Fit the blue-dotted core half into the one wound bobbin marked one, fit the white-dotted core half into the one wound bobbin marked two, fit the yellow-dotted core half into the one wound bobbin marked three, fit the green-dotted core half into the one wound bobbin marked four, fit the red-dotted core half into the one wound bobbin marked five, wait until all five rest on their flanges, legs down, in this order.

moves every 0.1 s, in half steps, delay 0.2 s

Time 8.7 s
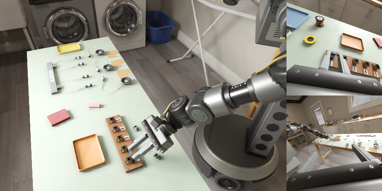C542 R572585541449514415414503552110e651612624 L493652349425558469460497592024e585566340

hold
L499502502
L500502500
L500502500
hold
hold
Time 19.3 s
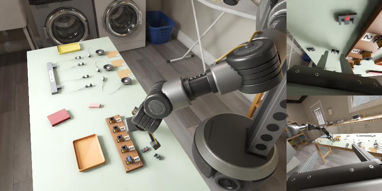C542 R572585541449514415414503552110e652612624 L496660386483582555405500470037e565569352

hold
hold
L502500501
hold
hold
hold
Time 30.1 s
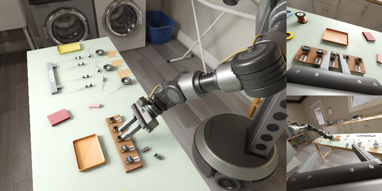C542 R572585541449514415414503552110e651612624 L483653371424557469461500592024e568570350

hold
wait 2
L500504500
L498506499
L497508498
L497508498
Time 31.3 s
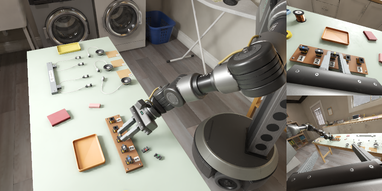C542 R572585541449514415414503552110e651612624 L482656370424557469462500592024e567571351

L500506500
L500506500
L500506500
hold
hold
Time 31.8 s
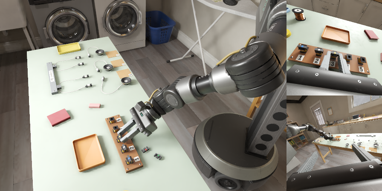C542 R572585541449514415414503552110e651612624 L482657370424558469462500592024e566571352

L500502500500500500514
L500502500500500500513
hold
hold
L502498501
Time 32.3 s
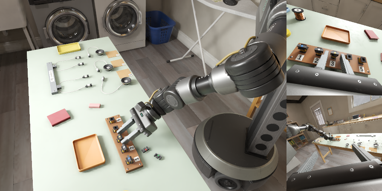C542 R572585541449514415414503552110e651612624 L482658370424557469462500592038e566571352

L504490501498500499500
L509482501497502498500
L516468501485510490500
L527458500469522481500
L539454493448538466500
L548458487430552453500
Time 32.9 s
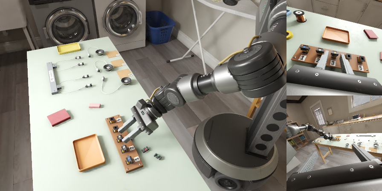C542 R572585541449514415414503552110e651612624 L484655370425558468464504593037e568570350

L551472480420562444500
L552486475418566440500
L551496472418572435500
L549500471422574433500
L549504471426576431500
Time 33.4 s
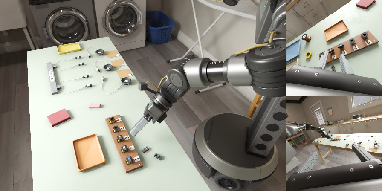C542 R572585541449514415414503552110e651612624 L495646367434566464515558580037e573566346

L549506471431578432500
L548510473435580430500
L549514471437582429500
L546518473444582429500e495494504
L540522474452578432500e493492503
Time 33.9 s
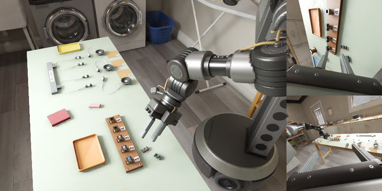C542 R572585541449514415414503552110e651612624 L507647361450576458581558507037e575565345

L528522481463564445500
L520524485473548459500
L511522491484528477500
L503518495
L501512498500502497500
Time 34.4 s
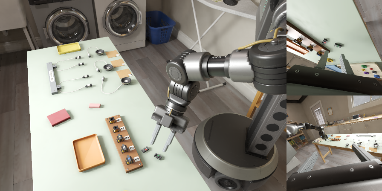C542 R572585541449514415414503552110e651612624 L515652355464581455582505444037e573564346

L500506500
L500504500
hold
hold
hold
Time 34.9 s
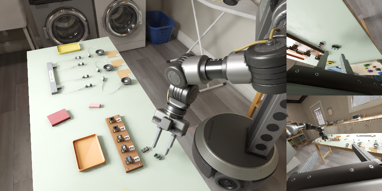C542 R572585541449514415414503552110e651612624 L515655355465582454579500439037e573564347

L498506499
L497516498
L496524495
L496528495e483494510
L498524496e486492512
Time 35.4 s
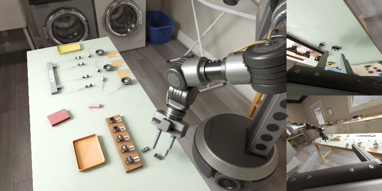C542 R572585541449514415414503552110e651612624 L515657354465582454579500439037e572565347

L495516497499500502463e483490510
L500510497e491496506
L500506497e496498502
Le500500497
hold
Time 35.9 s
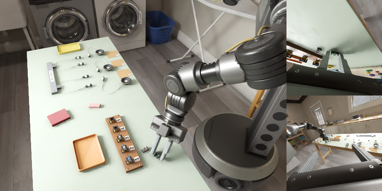C542 R572585541449514415414503552110e651612624 L514662353465582454580500439024e569563349

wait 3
L500494500503498500500
L499484502503496502500
L493466507508486513500e519502487
L486452512514470525500e520506485
L474446523529448542500
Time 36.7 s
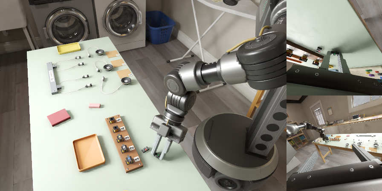C542 R572585541449514415414503552110e651612624 L514661353465582455580501440024e570563349

L463450532540430558500
L450460543551420567500
L445472547557418569500
L444480549561418570500
L445486547565420568500
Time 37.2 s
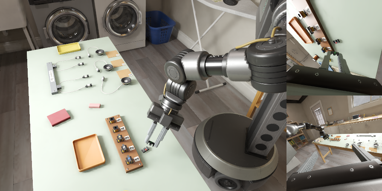C542 R572585541449514415414503552110e651612624 L507649359455578457589543485024e572564347

L446490550568422567500
L446494550572424565500e472502519
L443498550576426566500
L442502547580428563500
L447512544582434560500
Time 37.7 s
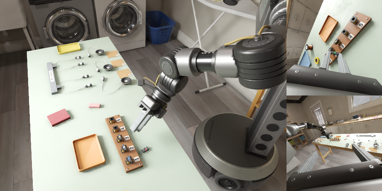C542 R572585541449514415414503552110e651612624 L494646371440570462538567564024e566564351

L451516539580438556500
L462520530566452546500
L472522519550466533500
L484522509527482517500
L492520501511492508500
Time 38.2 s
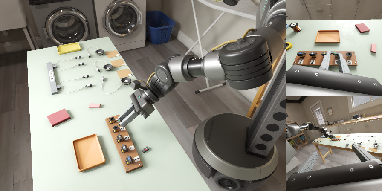C542 R572585541449514415414503552110e651612624 L481649381427560468470514594024e561569356

L497514500
L498510499
hold
L501504498
hold
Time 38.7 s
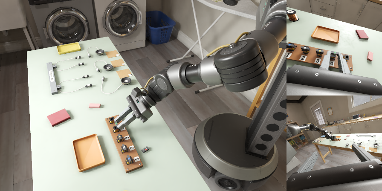C542 R572585541449514415414503552110e651612624 L479653382425557468461500592024e560572357

hold
L500500500
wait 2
L500502500
L498504499
L498508499
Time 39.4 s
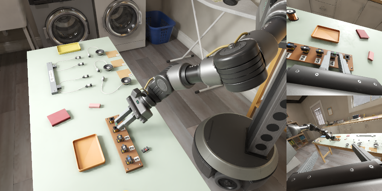C542 R572585541449514415414503552110e651612624 L479654382425558468462500592024e560572357

L496508499
L496506499
L496506499
L498506499e494496505
L498506499
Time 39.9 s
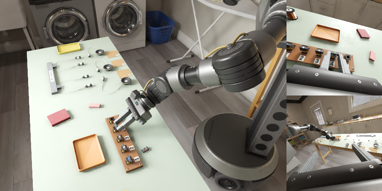C542 R572585541449514415414503552110e651612624 L478655381425558468462500592024e559573358

L498506499
L500508500
L500508500
L500506500
hold
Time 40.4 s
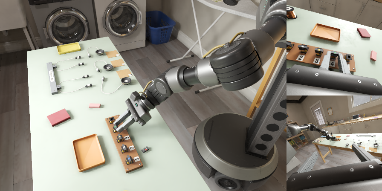C542 R572585541449514415414503552110e651612624 L478657381425558468461500592024e558572359

hold
hold
L500500500500500500515
L500500500500500500513
hold
hold
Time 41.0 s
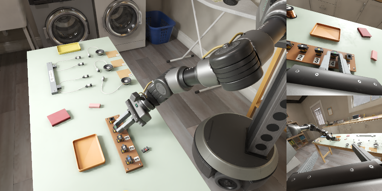C542 R572585541449514415414503552110e651612624 L478658381425558468462500592032e558573359

L504496501503500500500
L506488502
L513474499512496501500
L521462495530490502500
L534456487558480501500
